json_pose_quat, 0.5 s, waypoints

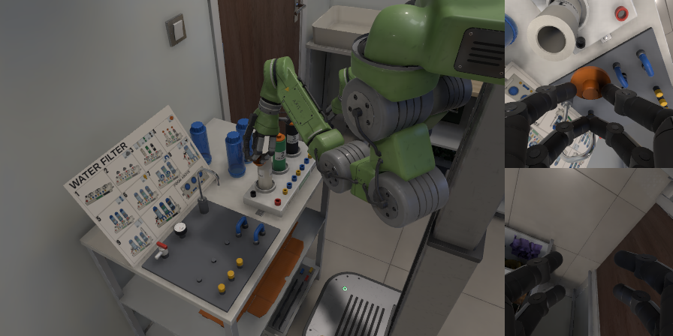R 344 -458 25, 17 -30 -94, 86 50 0, 47, tips 19 -32 147, 18 32 146, -18 32 147, -18 -32 147. L 432 67 209, 19 29 -94, -82 58 1, 22, tips 18 19 147, 18 -19 147, -18 -5 146, -18 7 146. Base. Camera -12 793 912, 40 -64 -66, -87 -49 -5
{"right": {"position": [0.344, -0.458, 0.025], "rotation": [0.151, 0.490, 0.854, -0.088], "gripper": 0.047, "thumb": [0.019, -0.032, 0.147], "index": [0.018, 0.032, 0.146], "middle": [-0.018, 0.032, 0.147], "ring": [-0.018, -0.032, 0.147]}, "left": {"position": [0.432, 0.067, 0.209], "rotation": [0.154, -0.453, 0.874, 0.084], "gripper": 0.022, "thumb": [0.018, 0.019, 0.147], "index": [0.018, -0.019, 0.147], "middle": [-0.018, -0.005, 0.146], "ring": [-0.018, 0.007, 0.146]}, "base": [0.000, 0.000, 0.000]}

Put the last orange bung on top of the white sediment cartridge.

{"right": {"position": [0.344, -0.459, 0.025], "ring": [-0.018, -0.033, 0.147]}, "left": {"position": [0.443, 0.017, 0.209], "rotation": [0.160, -0.373, 0.912, 0.065], "gripper": 0.007, "thumb": [0.018, 0.013, 0.145], "index": [0.018, -0.010, 0.144], "middle": [-0.018, 0.001, 0.143], "ring": [-0.018, 0.001, 0.144]}}
